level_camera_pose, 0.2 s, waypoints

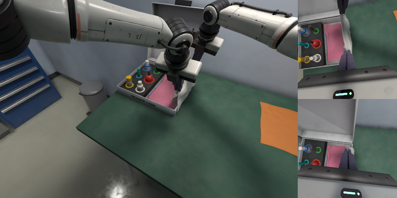R 223 348 572, 5 94 35, 85 14 -50, 3. L 119 347 401, 22 90 37, 86 0 -51, 2. Base. Head -5 46. Camera 483, 0 72 70, 100 0 0
R556587393505594535585514450003 L530587350522590537586500449002 B500500500 E500500

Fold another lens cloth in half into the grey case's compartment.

R548595398503593538585518450003 L522594355522590537586500449003 E501500
